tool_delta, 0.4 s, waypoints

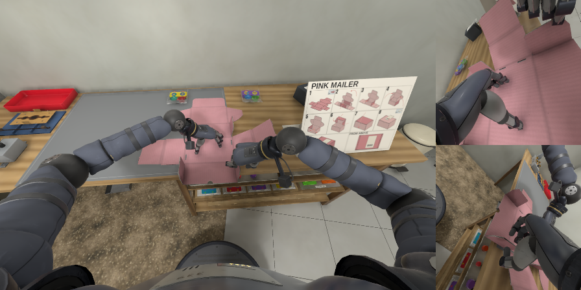R 85 514 301, 1 97 24, -100 0 3, 15, tips 17 25 106, 17 68 107, 6 43 74, -10 40 65, -21 39 59. L -40 566 426, 1 100 2, -92 2 -39, 95, tips 13 9 124, 21 -99 126, 4 -103 124, -12 -101 121, -28 -99 105. Base. Head -2 52. Camera 580, 0 79 62, 100 0 0

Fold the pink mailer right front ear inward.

R499500522500499499494t501504501i500495501m500500501r500500501l500500501 L502503513498501500485t502497501i500500500m501502501r500500500l500499499 B500500500
